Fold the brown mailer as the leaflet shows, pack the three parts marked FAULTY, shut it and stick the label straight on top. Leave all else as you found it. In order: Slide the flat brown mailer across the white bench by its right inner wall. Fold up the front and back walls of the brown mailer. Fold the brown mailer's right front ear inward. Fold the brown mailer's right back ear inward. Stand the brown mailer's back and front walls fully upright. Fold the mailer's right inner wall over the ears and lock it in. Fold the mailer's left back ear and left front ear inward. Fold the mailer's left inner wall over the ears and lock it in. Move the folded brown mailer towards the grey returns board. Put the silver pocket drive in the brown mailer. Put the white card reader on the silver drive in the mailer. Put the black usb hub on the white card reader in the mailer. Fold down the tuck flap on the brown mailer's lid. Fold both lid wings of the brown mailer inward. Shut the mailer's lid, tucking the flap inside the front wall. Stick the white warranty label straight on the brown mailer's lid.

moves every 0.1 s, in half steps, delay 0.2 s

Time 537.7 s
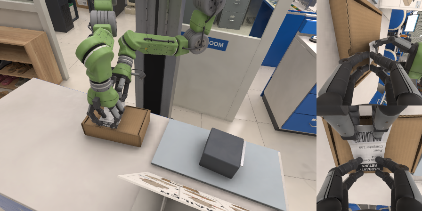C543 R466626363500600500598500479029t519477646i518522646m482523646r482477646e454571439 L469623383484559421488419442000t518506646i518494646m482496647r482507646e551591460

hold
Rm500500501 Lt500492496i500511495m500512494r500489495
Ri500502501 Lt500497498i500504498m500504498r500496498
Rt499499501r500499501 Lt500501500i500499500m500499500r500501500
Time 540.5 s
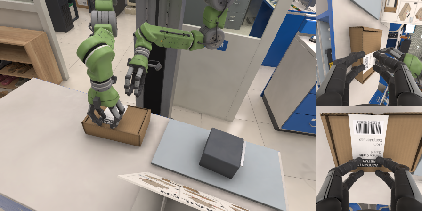C543 R466627363500600499598500479031t518477647i518523646m482523646r482478646e454572439 L485618393483560422488420441017t518517646i518483647m482483647r482516646e569586464

R500490504i500499500 L537490491503500499500t500509500i500491500m500491500r500509500
R501472510i500499500 L571482482505502498500t500514500i500486500m500486500r500514500
R508470532m500500501 L591474480t500513500i500487500m500487500r500513500
R515484559500502500500m500498500r500501500 L595474482503502499500
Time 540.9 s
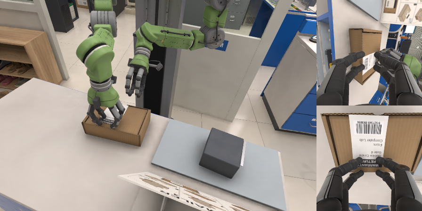C543 R466624363500600500598500479030t519477647i518523646m482525647r482476647e454571439 L492617391483562423487421439034t518525646i518476647m482475647r482524646e574584469

R517496576500504500500t499500500 L593474481504502497500
R517498573r500501499 L586474481504502497500
R511512559 L552482488
R507526541503502499500
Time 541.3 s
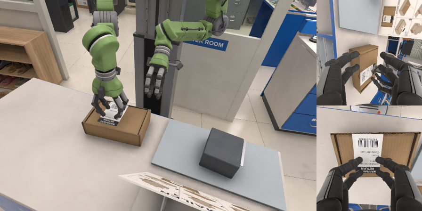C543 R470622376500600499597500477029t518477647i518523646m482523647r482477647e454575451 L512612387482565426485424437050t518533646i518467647m482467647r482533646e571576493

R505532521 L502500496
R504528505
hold
R498506504
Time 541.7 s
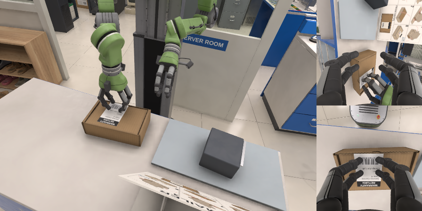C543 R471627381500600500597500476029t518477646i518522646m482523647r482477646e454578456 L514611386483565426485424437050t518533646i518467647m482467647r482533646e567575497

R491472504500498500500
R477436505499496497500
R445428504497492496500
R415446510498488495500
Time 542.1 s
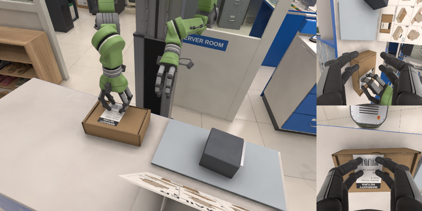C543 R469621382501600500597499478029t518477647i518522646m482523647r482477646e454576455 L514611386483565426485424437050t518533646i518467647m482467647r482533646e568575496

R399458513498486492500
R397460512498486492500
R398464510498486495500
R406466510497486496500e470466504 Le500502500
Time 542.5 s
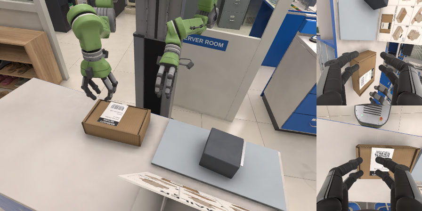C543 R450611384506600498599493487029t518477647i518522646m482523647r482477646e447572458 L514611386483564426485424437050t518533646i518467647m482467647r482533646e568575497

R442478507499490497500
hold
R499498502
hold
